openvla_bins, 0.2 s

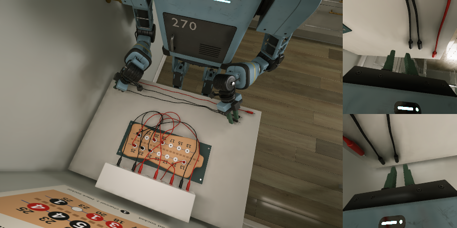R -300 -160 907, -62 13 77, -19 93 -31, 19. L 303 25 804, 39 76 53, 79 -57 23, 27. Base. Camera 836, -5 -33 -94

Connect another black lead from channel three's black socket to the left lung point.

127 128 128 129 128 128 45 138 124 132 141 125 113 62 128 128 128
